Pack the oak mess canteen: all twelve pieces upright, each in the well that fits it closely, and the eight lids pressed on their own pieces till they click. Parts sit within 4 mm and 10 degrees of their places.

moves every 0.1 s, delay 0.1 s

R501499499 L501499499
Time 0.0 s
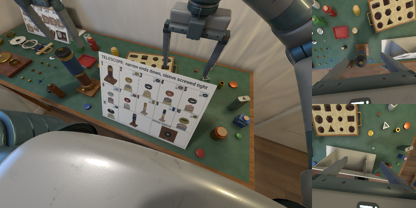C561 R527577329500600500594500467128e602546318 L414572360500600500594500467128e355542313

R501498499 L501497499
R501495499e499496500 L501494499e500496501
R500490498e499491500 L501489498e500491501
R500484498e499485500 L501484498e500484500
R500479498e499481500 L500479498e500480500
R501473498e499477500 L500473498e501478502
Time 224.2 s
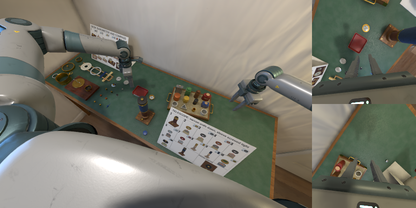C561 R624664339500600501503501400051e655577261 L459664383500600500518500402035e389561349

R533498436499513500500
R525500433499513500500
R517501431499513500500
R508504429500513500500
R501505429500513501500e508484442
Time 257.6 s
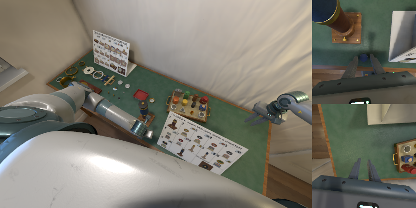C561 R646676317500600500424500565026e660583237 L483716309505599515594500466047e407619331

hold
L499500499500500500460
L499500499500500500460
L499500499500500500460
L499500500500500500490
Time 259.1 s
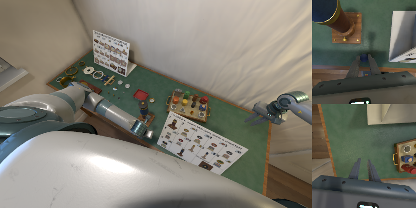C561 R646677317500600500424500565026e660583237 L483714309505599515594500466031e407619331

L514443489500501500500e515491516
L521439484e526497515
L529440479e540503515
L534442476500502501500e553508513
L539446473e565512510
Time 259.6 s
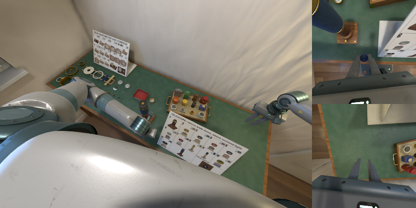C561 R646676317500600500424500565026e660582237 L489692304506599514594499466031e413616337

L543450472501502500500e575511509
L547453471e588500514
L549456471500502500500e600482520
L551458471e607465523
L553460473500502501500e608452521
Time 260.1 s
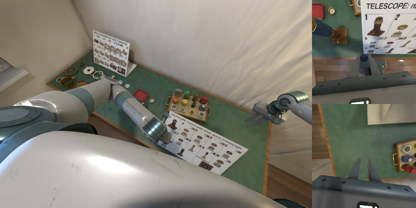C561 R646676317500600500424500565026e660582237 L508672293506599515593500464031e445618342

L554462475e604441516
R498498499 L556464477500502500500e597431510
L558466481499502500500e586425504
L560467485499502500500e570436497
L562469491499502500500e554452491
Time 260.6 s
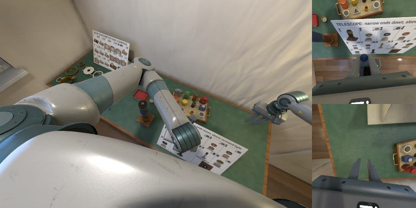C561 R646677317500600500424500565026e660582237 L530657284506599515592501461031e487595348

L564471497e541466489
L564475506500502499500
L564478515500502499500
L561483527500503499500
L557487536
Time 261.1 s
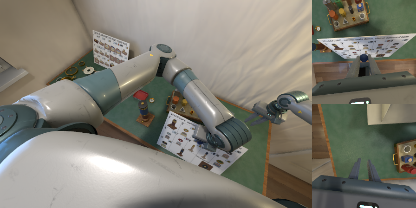C561 R646676317500600500424500565026e660582237 L557646284505599515591501459031e506579344

L551493546500502498500
L544498553500502498500
L538504560501502498500
L532509563501502499500
L526514566501502499500
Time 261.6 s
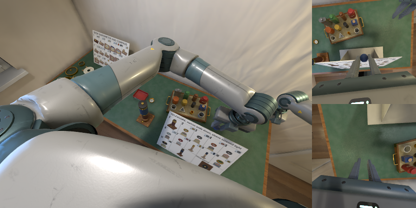C561 R646676317500600500424500565026e659582237 L578643302506599513590500456031e507573344

L521517566501502499500
L517522566501502499500
L514526566501502499500
L511531565501502499500
L508535563501502499500
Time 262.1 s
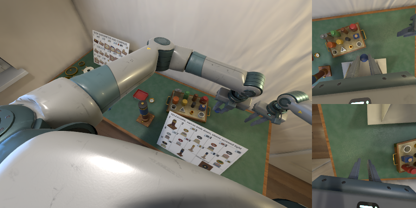C561 R646676317500600500424500565026e660582237 L589650328506599513589500454031e503575346

L506541558501502499500
L504547554
L502554546502502499500e508525485
L500558538
L499556526
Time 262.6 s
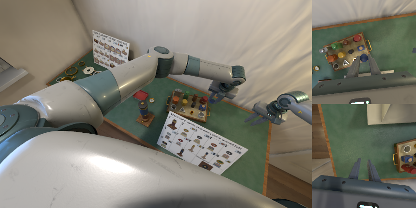C561 R646676317500600500424500565026e660582237 L592667352507599512588500452031e504583343

L498550516
L497539507
L496529503
L497517500
hold
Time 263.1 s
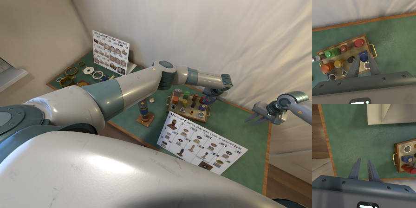C561 R646677317500600500424500565026e659582237 L593687359508599514587500451031e507593336

L498503499
hold
hold
hold
hold
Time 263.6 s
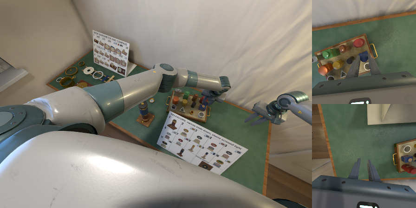C561 R646677317500600500424500565026e659582237 L593689359508599514587500451031e508594335

hold
L498498499
L497498499
hold
L497498500
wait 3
L498507499
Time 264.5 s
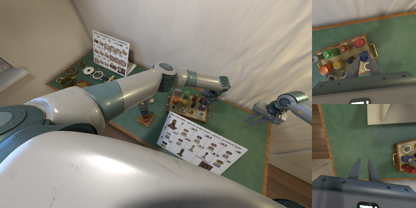C561 R646677317500600500424500565026e660582237 L592689360508599514587500451031e507594335

L498515499
L498521499
L499521499
L499517499
L498512499
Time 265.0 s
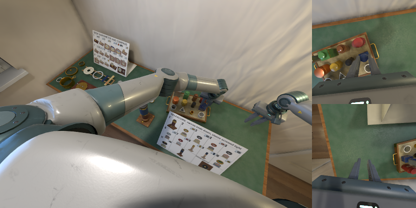C561 R646677317500600500424500565026e659582237 L592696360508599514587500451031e509598332

L498508500
L498506499
L498504498
hold
hold
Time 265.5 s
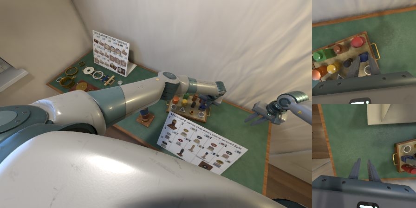C561 R646677317500600500424500565026e659582237 L592700360508599514587500451031e510600329

hold
L498501499
L498504499
L498506499
L498507499
L498507499
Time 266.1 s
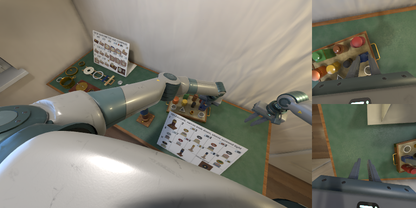C560 R646676317500600500424500565026e660582237 L593701360508599514587500451031e511600328

hold
L498502499
L497496499
L497492499e499495506
L498489499e500492506
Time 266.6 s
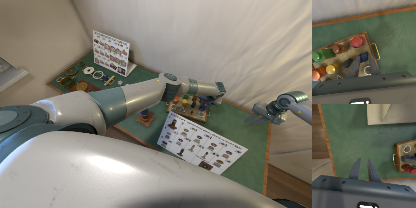C561 R646677317500600500424500565026e659583238 L592701360508599514587500451031e511601328

L498489499
hold
L498496498
hold
hold
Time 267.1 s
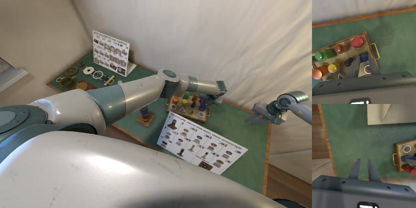C561 R646676317500600500424500565026e660582237 L592698360508599514587500451031e510598330

L498502499
L498506499500500500510
L498506499500500500508
hold
hold
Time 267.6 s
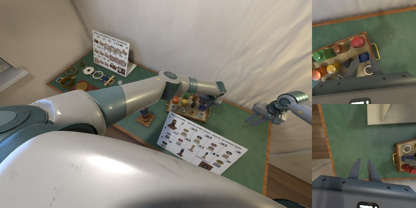C561 R646677317500600500424500565026e660582237 L592700360508599514587500451039e511599329

hold
hold
L498491499
L497483498
L492475496498500500500
L485471492497500501500
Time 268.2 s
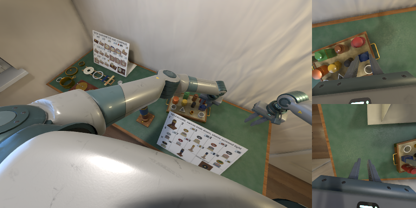C561 R646677317500600500424500565026e659582237 L592698360508599514587500451039e510599330

L470465486495500503500
L458461479494500503540e459481540
L449457475494500504540e452481540
L444457473494500504534e450480537
L442459471494500504500e451484531
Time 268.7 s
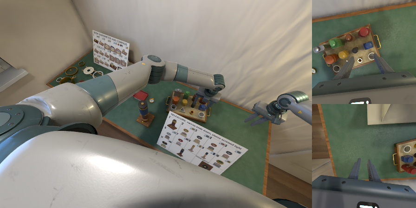C561 R646676317500600500424500565026e660582237 L579683353505600508587500451079e495592344

L443461472494500503500e453484527
L447466473494500503500e458485522
L454470477495500503500
L464479482
L475486488
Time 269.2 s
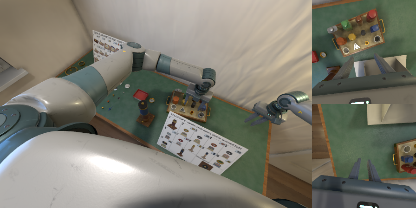C561 R646676317500600500424500565026e660582237 L560669343502600502587499451080e476585356

L485493492
hold
hold
L498499499
hold
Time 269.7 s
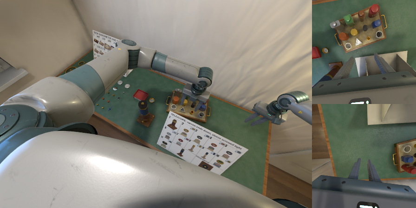C561 R646676317500600500424500565026e660582237 L553666340500600500587500451080e471584358

hold
hold
hold
hold
hold
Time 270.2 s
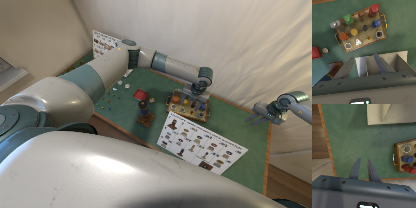C561 R646676317500600500424500565026e660582237 L553666340500600500587500451080e471584358

done
